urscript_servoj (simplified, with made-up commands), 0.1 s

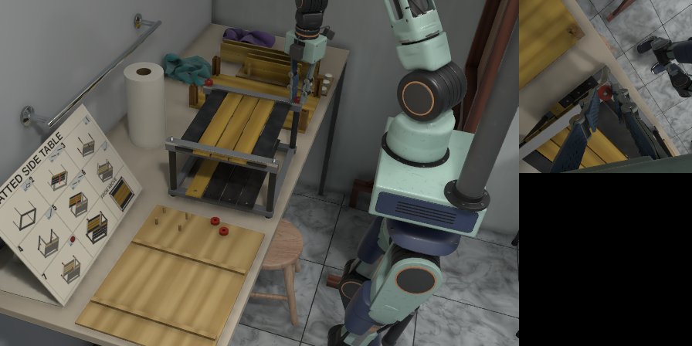R joints 30 30 -16 116 15 36 57, 348 -296 208, 1 1 -100, -92 38 0, 23. Torso joints 444. Camera 136 1094 1049, 17 -76 -63, -96 -27 7
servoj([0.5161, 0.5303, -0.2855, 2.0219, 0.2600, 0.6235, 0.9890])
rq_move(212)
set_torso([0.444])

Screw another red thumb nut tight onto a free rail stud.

servoj([0.5129, 0.5301, -0.2893, 2.0228, 0.2614, 0.6227, 1.0007])
rq_move(222)
